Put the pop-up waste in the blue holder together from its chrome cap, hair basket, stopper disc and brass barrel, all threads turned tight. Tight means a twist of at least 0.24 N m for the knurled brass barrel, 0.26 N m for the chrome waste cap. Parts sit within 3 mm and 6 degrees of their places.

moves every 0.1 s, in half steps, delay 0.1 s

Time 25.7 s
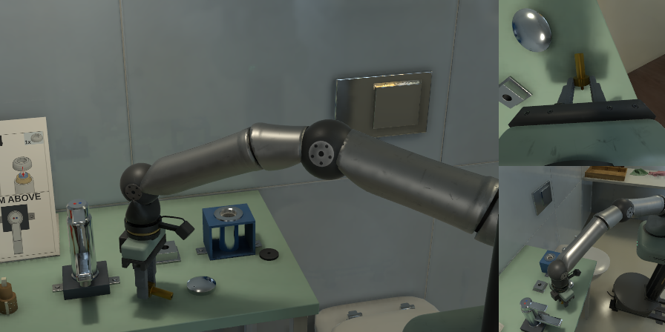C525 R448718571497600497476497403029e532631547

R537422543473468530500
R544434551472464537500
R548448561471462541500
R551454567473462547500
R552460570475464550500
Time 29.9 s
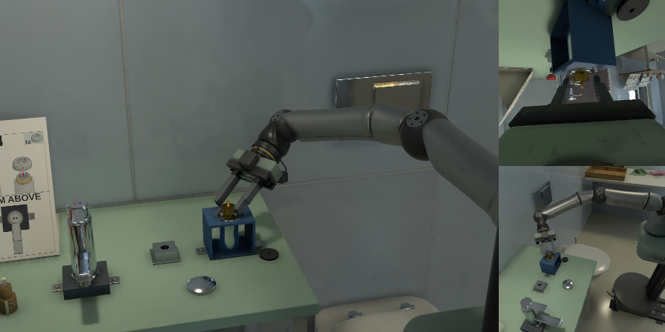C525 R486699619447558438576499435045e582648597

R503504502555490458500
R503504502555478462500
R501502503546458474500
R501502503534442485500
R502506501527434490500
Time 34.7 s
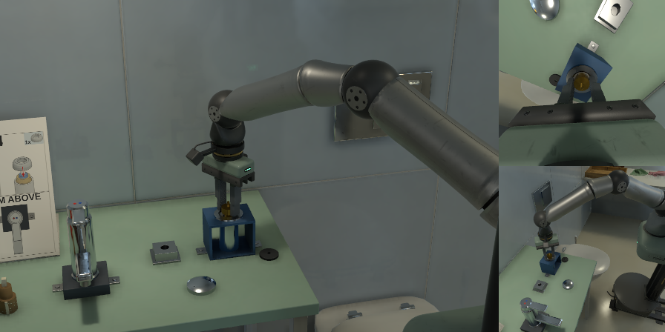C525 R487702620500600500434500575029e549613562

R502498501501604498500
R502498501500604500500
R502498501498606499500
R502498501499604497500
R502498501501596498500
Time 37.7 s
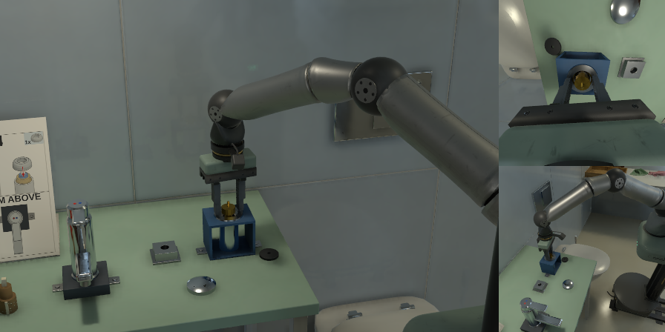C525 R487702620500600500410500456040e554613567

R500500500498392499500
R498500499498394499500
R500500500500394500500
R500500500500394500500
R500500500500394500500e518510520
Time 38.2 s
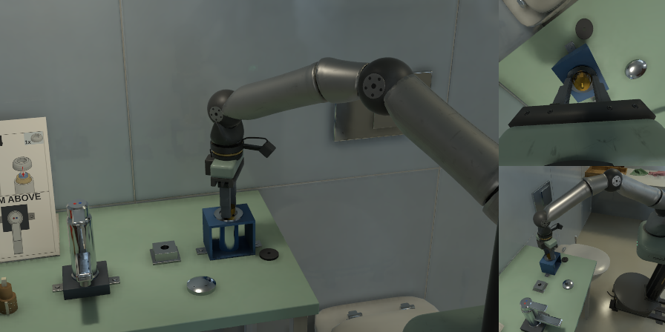C525 R487702620500600500491500400040e558615572

R500500500500394500500
R502500501499394502500
R498500499499394502500
R500500500500394500500
R500500500500394500500
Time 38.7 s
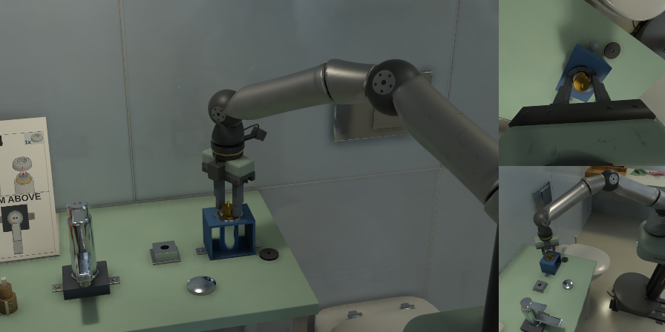C525 R487702620500600500579500439040e562617577

R500502500500394500500
R500500500500394500500
R500500500500394500500
R500500500500394500500
R500502500500394500500
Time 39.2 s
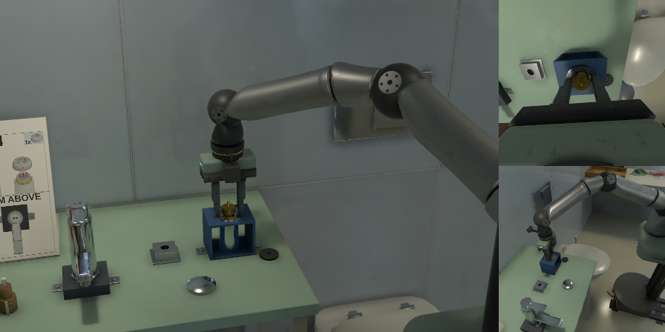C525 R487702620500600500594500535040e565620580

R500500500500400500500
R500500500500438500500
R500500500500478500500
hold
R500500500499502502476
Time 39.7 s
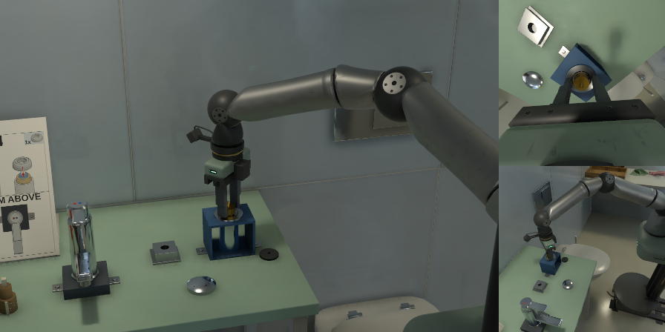C525 R487702620500600500550499587040e566622582

hold
R500500500500500500500
hold
hold
hold
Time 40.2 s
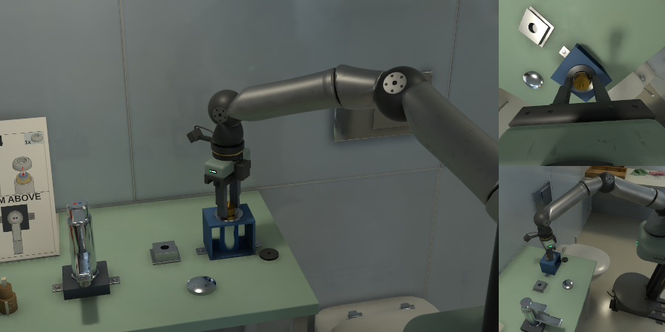C525 R487702620500600500550500586034e567622582

hold
hold
R502500501500546500500
R502500501500590500500e494494494
R502500501500606500500
R502500501500608500500
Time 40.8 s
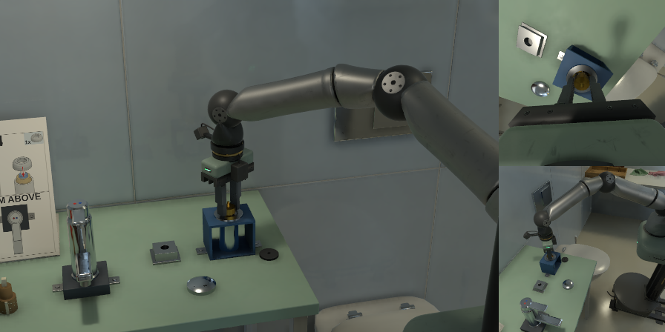C525 R487702620500600500576500565029e566621582

R502500501500608500500
R502500501500608500500
R502500501500606500500
R502500501500606500500
R502500501501606498500
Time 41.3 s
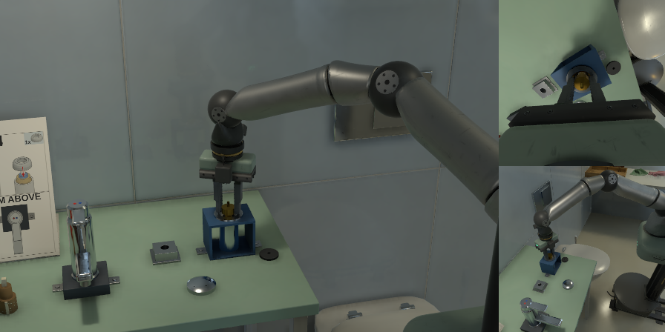C525 R487702620500600500595500470029e563618578

R502500501501608498500
R502500501501608498500
R502500501501606498500
R502500501501606498500
R502500501500608500500e490494489
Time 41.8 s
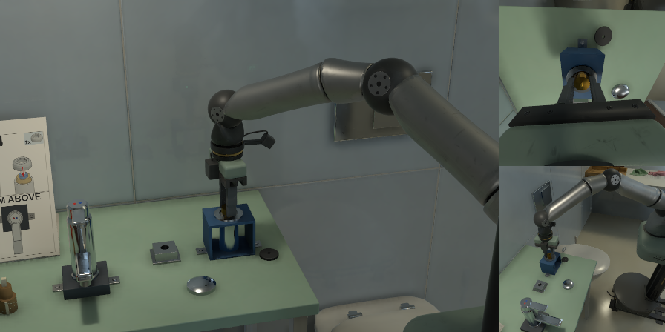C525 R487702620500600500524500403029e559615573

R502500501501608498500
R502500501499606497500
R502500501500606500500
R503500499500606500500
R503500499500606500500
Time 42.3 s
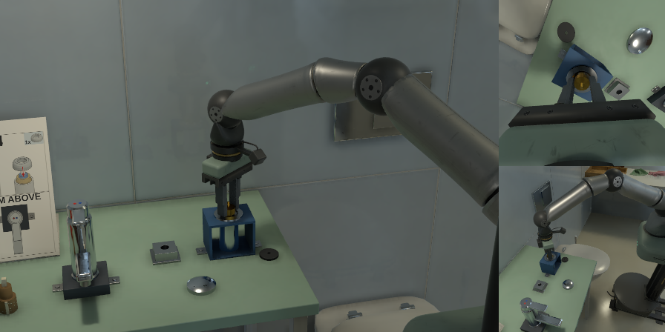C525 R487702620500600500430500428029e556614569

R502500501500606500500
R502500501500606500500
R502500501500608500500
R502498501501608498500
R502498501501606498500
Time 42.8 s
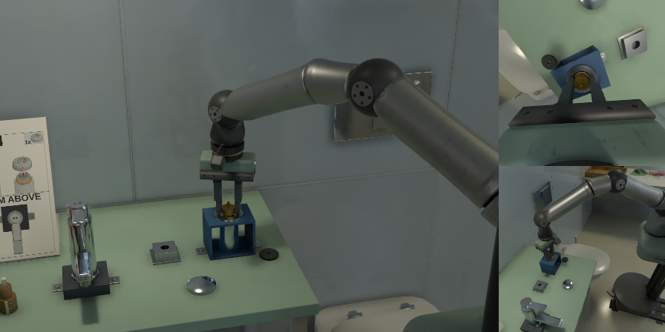C525 R487702620500600500402500521029e552613565

R502498501500606500500
R502498501500606500500
R502498501501608498500
R502498501499608497500
R502498501500606500500
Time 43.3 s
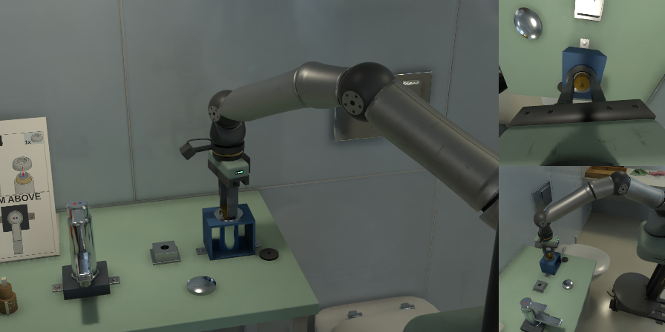C525 R487702620500600500467500594029e547613560

R502498501500606500500
R502498501501606498500
R502498501501600498500
R502498501500562500500
hold
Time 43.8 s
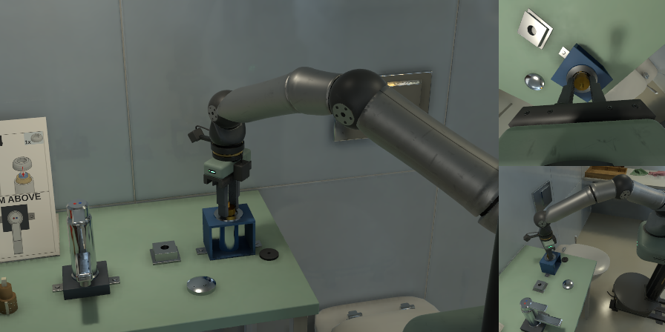C525 R487702620500600500561500579029e543614555

hold
hold
R502498501500500500511
hold
hold
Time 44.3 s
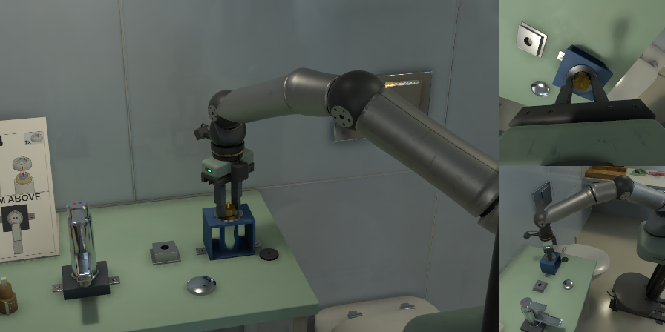C525 R487702620500600500569500572040e543615555

hold
R498500499500474500500
R500500500500432500500
R500500500500402500500
R500500500500394500500
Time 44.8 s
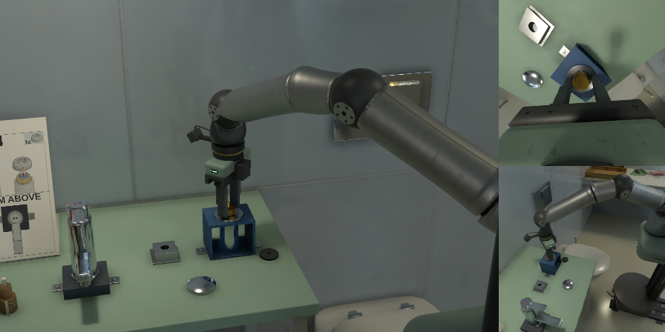C525 R487702620500600500541500591040e544614556

R500500500500394500500
R500500500500392500500
R500502500500394500500
R500502500500394500500
R500500500498394499500
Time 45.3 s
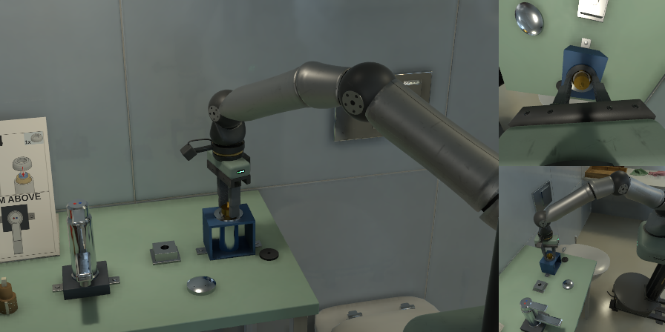C525 R487702620500600500444500583040e548613560

R500498500498394499500
R498500499500394500500e519500523
R500500500500392500500
R502500501500394500500
R500500500500394500500
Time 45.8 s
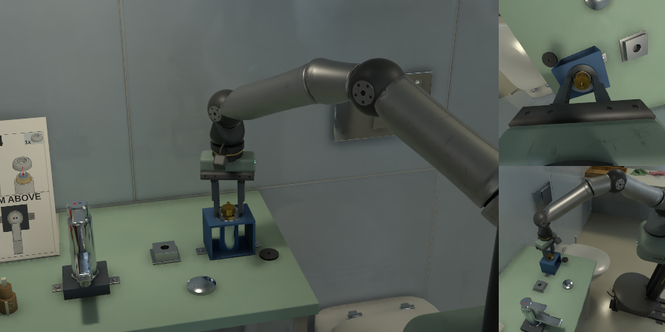C525 R487702620500600500400500495040e553613566

R499500497500394500500
R501500498498394499500
R500500500498394499500
R499500502500394500500
R500500500499392502500
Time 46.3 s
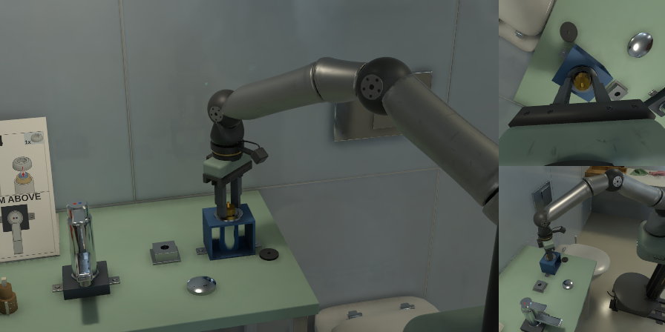C525 R487702620501600500451500413040e556614570

R500500500500394500500
R502500501500394500500
R498500499500394500500
R500502500500394500500
R500502500500392500500
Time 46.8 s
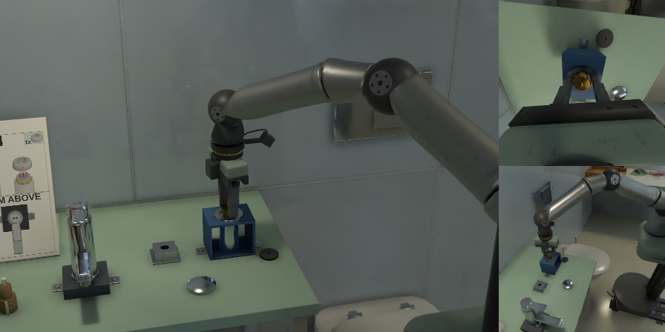C525 R487702620500600500548500412040e560616574

R500500500500392500500
R500498500500394500500
R500500500500394500500
R500502500500394500500
R500500500500394500500
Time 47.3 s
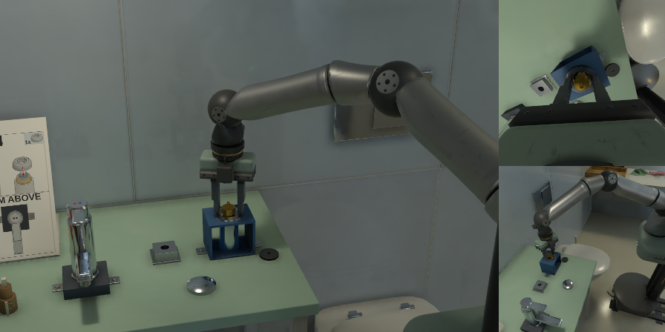C525 R487702620500600500600500495040e563618578

R500500500498394499500
R500500500498394499500e514518515
R500502500499394502500
R502500501499418502500
R500500500500460500500
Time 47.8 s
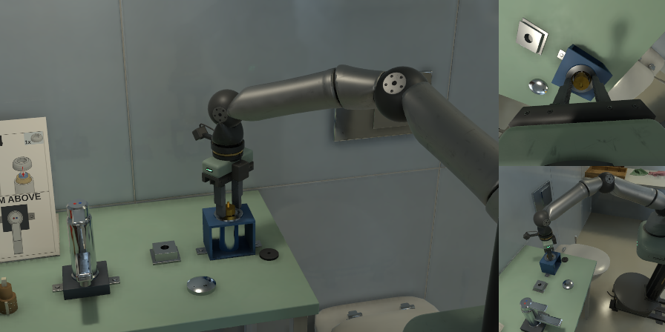C525 R487702620500600500559500581040e566622582

hold
hold
R500500500500500500476
hold
hold
